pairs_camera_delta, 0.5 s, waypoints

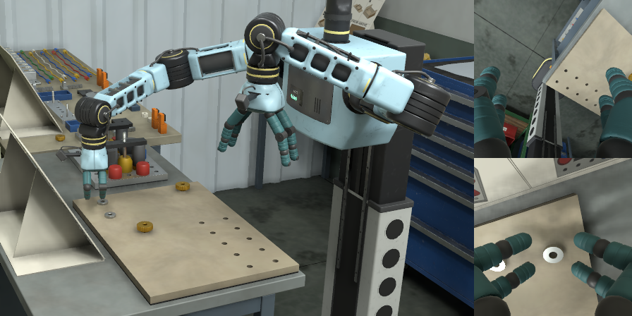R -356 96 1978, -5 94 34, -19 -35 92, 39, tips 18 -27 112, 19 28 113, -19 28 113, -19 -27 112. L 40 -16 1485, -5 94 35, -88 -20 42, 112, tips 19 66 131, 19 -66 131, -19 -66 131, -19 66 131. Base. Camera 831, 5 -94 -35

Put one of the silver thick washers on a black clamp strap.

R: position x=-1 y=+23 z=+8 rotation rx=+0.1 ry=-0.5 rz=-0.2 grip=-6 thumb thumb_x=+0 thumb_y=+3 thumb_z=-2 index index_x=+0 index_y=-4 index_z=-2 middle middle_x=+0 middle_y=-5 middle_z=-2 ring ring_x=+0 ring_y=+4 ring_z=-2 | L: position x=+0 y=+0 z=+0 | base forward=+0 left=+0 turn_left=+0.0
